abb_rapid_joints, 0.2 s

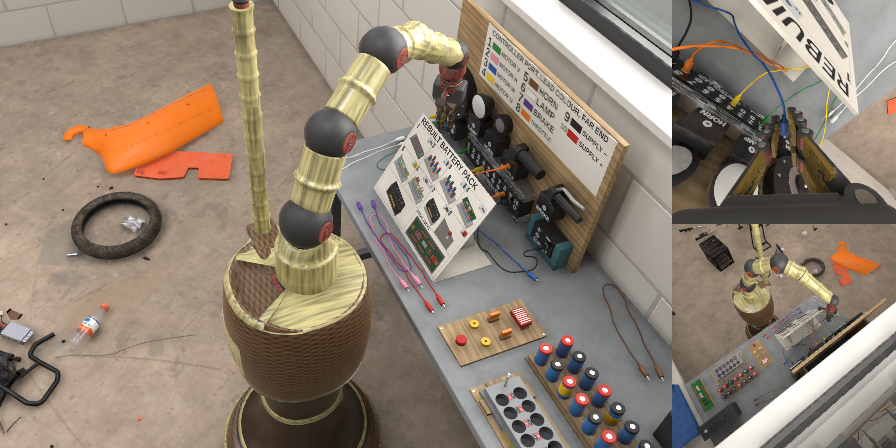R joints -31 24 25 74 3 49 -15, 626 376 204, 10 11 -99, -70 71 1, 12. Torso joints 221. Base. Camera -314 -1034 1483, 26 64 -72, 93 -37 1
MoveAbsJ [-31.1,24.1,24.9,73.7,3.3,48.7,-15.3], vmax, fine, tool0;
g_MoveTo 12.5;
Set_torso [220.9];
Set_base [0.0,0.0,0.0];

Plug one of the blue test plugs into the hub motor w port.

MoveAbsJ [-31.0,24.0,24.9,73.8,3.4,48.7,-15.5], vmax, fine, tool0;
g_MoveTo 6.8;
Set_base [0.1,42.4,0.0];
